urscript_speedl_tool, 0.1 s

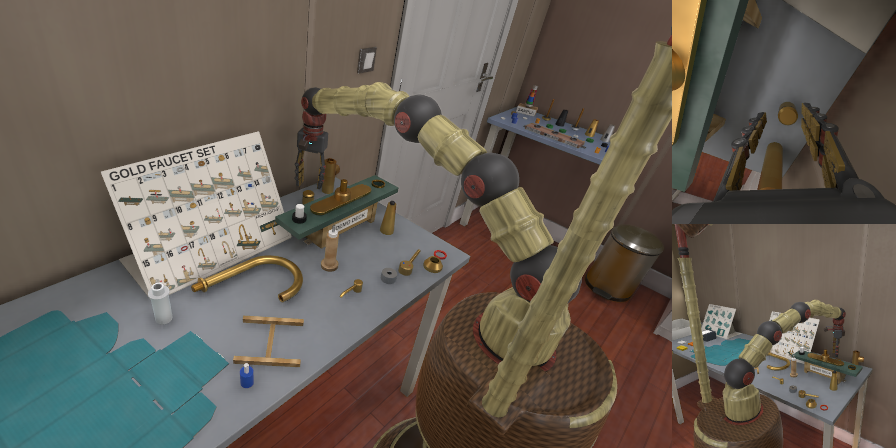R -23 715 1267, 0 100 -1, -96 0 29, 58. Base. Camera 818, 5 57 82, 100 -9 0

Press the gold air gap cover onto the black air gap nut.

speedl(in_tool([-0.049, 0.000, 0.041, 0.00, 0.00, 0.00]), a=5)
rq_move(143)
set_base([0.000, 0.000, 0.00])
